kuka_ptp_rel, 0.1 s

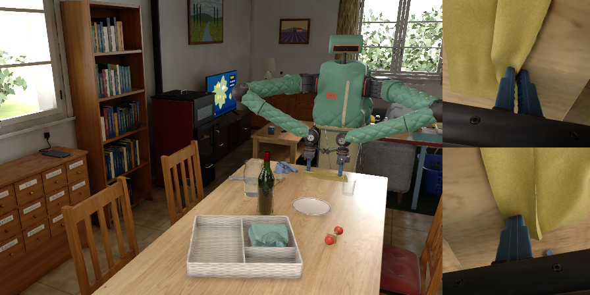R joints 91 35 -124 128 65 -64 6, 523 -88 15, 4 0 -100, 100 5 4, 0. L joints 87 38 -121 129 64 -67 9, 515 97 14, 3 0 -100, -100 -4 -3, 6. Torso joints 696. Base. Camera 2655 321 811, -87 -40 -30, -42 91 0

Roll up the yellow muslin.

R: PTP_REL {A1 0.10, A2 0.07, A3 0.05, A4 0.14, A5 0.08, A6 -0.08, A7 0.01}
R: GRIP(1.2)
L: PTP_REL {A1 0.10, A2 0.08, A3 0.04, A4 0.17, A5 0.07, A6 -0.08, A7 0.03}
L: GRIP(7.3)
